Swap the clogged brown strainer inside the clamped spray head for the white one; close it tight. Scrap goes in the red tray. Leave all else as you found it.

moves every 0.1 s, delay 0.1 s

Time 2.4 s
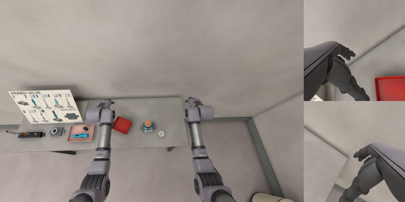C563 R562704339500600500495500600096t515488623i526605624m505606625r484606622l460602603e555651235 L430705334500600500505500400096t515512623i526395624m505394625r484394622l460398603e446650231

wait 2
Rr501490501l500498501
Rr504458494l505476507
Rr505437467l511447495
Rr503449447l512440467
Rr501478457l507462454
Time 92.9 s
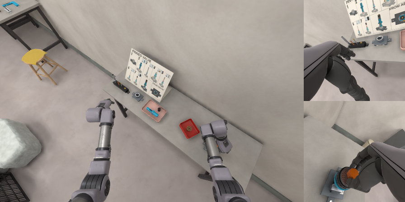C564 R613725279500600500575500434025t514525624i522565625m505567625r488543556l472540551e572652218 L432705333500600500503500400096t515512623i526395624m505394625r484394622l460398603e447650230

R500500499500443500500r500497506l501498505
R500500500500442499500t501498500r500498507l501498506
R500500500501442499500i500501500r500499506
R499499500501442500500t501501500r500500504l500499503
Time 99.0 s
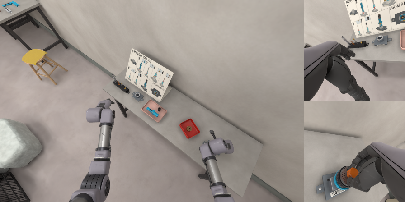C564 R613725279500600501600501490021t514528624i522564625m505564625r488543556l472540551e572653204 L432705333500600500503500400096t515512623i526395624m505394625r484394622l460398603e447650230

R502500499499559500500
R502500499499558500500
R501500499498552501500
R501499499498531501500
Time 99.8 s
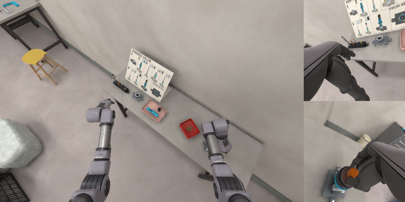C564 R613725279500600500555500416021t514528624i522563625m505564625r488543556l472540551e574650227 L433705333500600500503500400096t515512623i526395624m505394625r484394622l460398603e447650230

Rt500504499i500498499m500498499
R500500499500499500500t499500500i500501500m500501500
Rt499500500
R500500500500496500500t500500499i500501500m500501500
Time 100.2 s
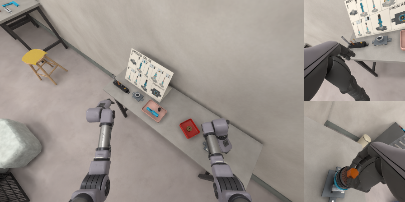C564 R613725279500600500555500417024t514525624i522565625m505565625r488543556l472540551e574650227 L433705333500600500503500400096t515512623i526395624m505394625r484394622l460398603e447650230

R500500500500484500500i500501500m500501500
R500500500500470500500t501498500i500503500m500504500
R499501499500456500500t501495500i501505500m500507499r500499504l500499503
R499501500500447500500i500505500m500505500r500498506l501498505
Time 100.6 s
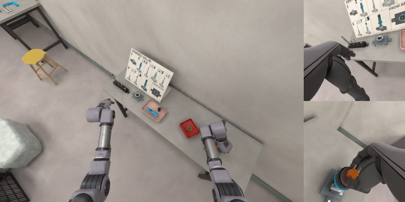C564 R613725279500600500577500436028t514524624i522567625m505568625r488543556l472540551e573652222 L432705333500600500503500400096t515512623i526395624m505394625r484394622l460398603e447650230

R499500500500442500500t501498500m500502500r500497507l501498506
R499500501501441500500i500502500r500499505l500499505
R499500500501441500500r500500504
R499500499501442500500l500500502
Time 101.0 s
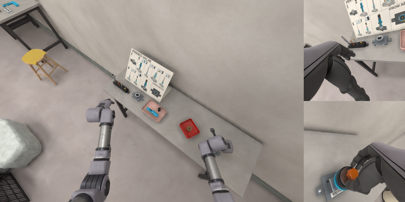C564 R613725279500600499597500523036t515521624i523572625m505572625r489540564l473538558e575653196 L432705333500600500503500400096t515512623i526395624m505394625r484394622l460398603e447650230

R499499500501442500500r500500502
R499499500501443500500
R500499500501447501500
R500499499501450501500
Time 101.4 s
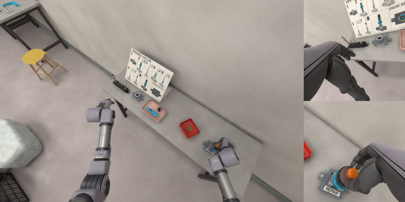C564 R612725279501600499552501586036t515521624i523572625m505572625r489540566l473538559e587647183 L432705333500600500503500400096t515512623i526395624m505394625r484394622l460398603e447650230

R500499500501453501500
R500500500501456501500
R501499500501457501500
R501499500500457501500
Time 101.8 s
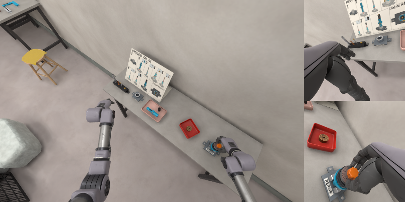C564 R612726279501600500497500600036t515521624i523572625m505572625r489540566l473538559e598642183 L432705333500600500503500400096t515512623i526395624m505394625r484394622l460398603e447650230

R500499500500456501500
R499499501499454501500
R500499500499449501500
R500498501500446502500
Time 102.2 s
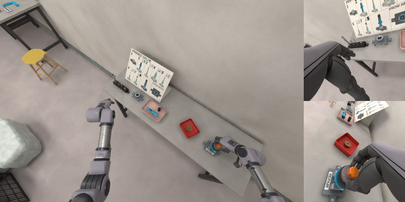C564 R612726278502600500431502572036t515521624i523572625m505572625r489540566l473538559e611636196 L433705333500600500503500400096t515512623i526395624m505394625r484394622l460398603e447650230

R500498501500443502500
R500498501499441501500
R499499501499442501500
R500499501499442501500
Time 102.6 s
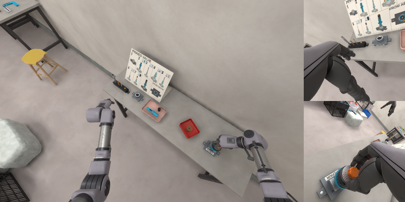C564 R613726278501600501400501499036t515521624i523572625m505572625r489540566l473538559e606639218 L433705333500600500503500400096t515512623i526395624m505394625r484394622l460398603e447650230

R499499500498441500500
R499499501498442499500
R499499501499441499500
R499498501499451500500
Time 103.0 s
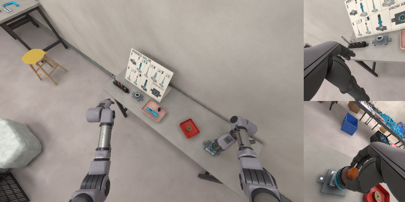C564 R613726278500600501426501433036t515521624i523572625m505572625r489540566l473538559e596640234 L432705333500600500503500400096t515512623i526395624m505394625r484394622l460398603e447650230

R499499500498471500500
hold
R501499501499498499500
hold
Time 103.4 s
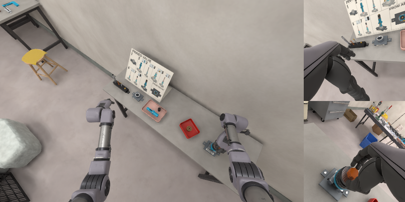C564 R613725278500600500454500411036t515521624i523572625m505572625r489540566l473538559e588641240 L433705333500600500503500400096t515512623i526395624m505394625r484394622l460398603e447650230

hold
R500500500500501500500t500502500i500498500m500498500
R500500499500502500500t500505500i500495500m500494500
Rt500508500i499492500m500491500
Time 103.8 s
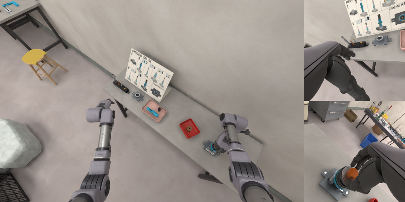C564 R613725278500600500454500411031t515523624i523570625m505570625r489540566l473538559e588641240 L433705333500600500503500400096t515512623i526395624m505394625r484394622l460398603e447650230

Rt500509500i500496500m500496500
Rt500503500i500496500m500498500
R500500500500502500500i500499500m500497499
R499501500500513500500t501511496i500494498m500492497r500500498l500500499
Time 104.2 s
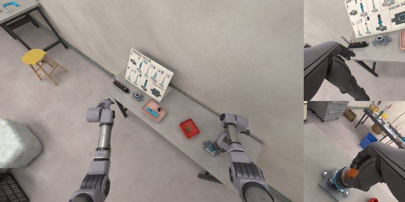C564 R613725278500600500453500412023t515527624i522565625m505566626r489540566l473538559e588641240 L433705333500600500503500400096t515512623i526395624m505394625r484394622l460398603e447650230

R499501500500527500500t502521493i499491497m500488495r500500497l500500497
R500500500500542500500t501517495i499493498m500491497
R499500500501552500500m500491497r500500497
R499500500501558500500t501518495i499492498m500490496r500500497l500500498
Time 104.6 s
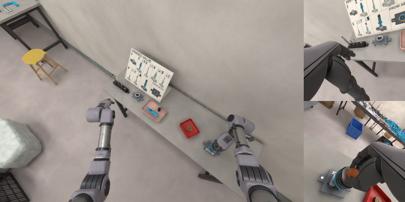C564 R613725278501600500414501449021t515529624i522564625m505565625r489540563l473538556e597640232 L433705333500600500503500400096t515512623i526395624m505394625r484394622l460398603e447650230

R499500501501558501500t502520493i499491497m500488495l500500498
R500500501501558501500t502523492i499490497m500487495r500500497l500500498
R500500501501557501500l500501498
R500500501501558500500r500501497l500501498
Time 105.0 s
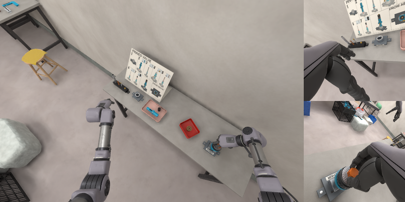C564 R612725278500600499404501528020t515529624i522563625m505565625r489540559l473538554e609638210 L432705333500600500503500400096t515512623i526395624m505394625r484394622l460398603e447649230

R500500501501558500500l500501498
R500500501502555499500
R501500501502550499500r500501498l500501499
R501500501501545499500
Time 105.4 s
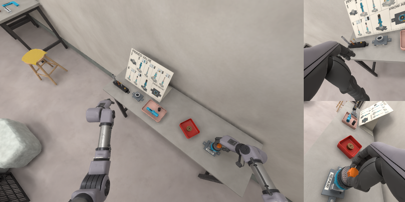C564 R612725278500600499445501583020t515529624i522563625m505565625r488541557l473539552e611636194 L432705333500600500503500400096t515512623i526395624m505394625r484394622l460398603e447650230

R501500501501544500500
R501500501501543499500t501521493r500501500l500501499
R501499501501543499500t501518494i499491497m500489495r500501500
R501500501501544499500t501521493i499490497m500487495
